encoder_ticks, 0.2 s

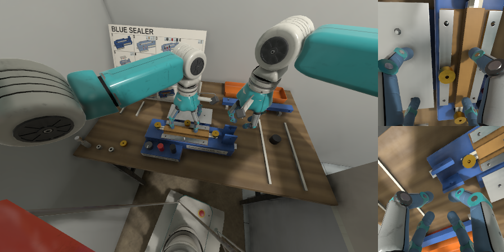R joints 50 14 -65 73 50 -85 39, 432 -51 144, 1 -2 -100, 90 43 0, 34, tips 0 -24 123, 24 0 123, 0 23 123, -23 0 123. L joints 27 4 -28 68 20 -94 87, 417 136 77, -10 1 -99, -57 -82 5, 105, tips 0 59 123, 59 0 123, 0 -59 123, -59 0 123. Torso joints 653. Base. Head 20 55. Camera 144 25 456, 54 20 -82, 34 -94 0
2622,2202,1312,2883,2615,1080,2490,34,0,-24,123,24,0,123,0,23,123,-23,0,123,2356,2098,1727,2826,2272,977,3039,105,0,59,123,59,0,123,0,-59,123,-59,0,123,653,0,0,2048,2276,2674

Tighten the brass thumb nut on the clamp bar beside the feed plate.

2622,2202,1312,2883,2615,1080,2490,34,0,-23,123,23,0,123,0,23,123,-24,0,123,2352,2101,1724,2832,2266,982,3041,106,0,59,123,59,0,123,0,-60,123,-60,0,123,653,0,0,2048,2275,2674
